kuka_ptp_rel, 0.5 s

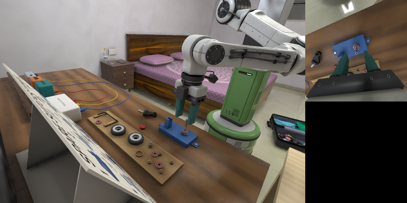R joints -78 69 93 104 -68 -92 -27, 721 161 96, 1 1 -100, -1 100 1, 47. Torso joints 416. Camera 1093 461 370, -54 -72 -44, -82 57 7

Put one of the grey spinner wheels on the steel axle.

PTP_REL {A1 16.51, A2 1.80, A3 -5.04, A4 -16.33, A5 -1.83, A6 0.92, A7 2.99}
GRIP(70.5)
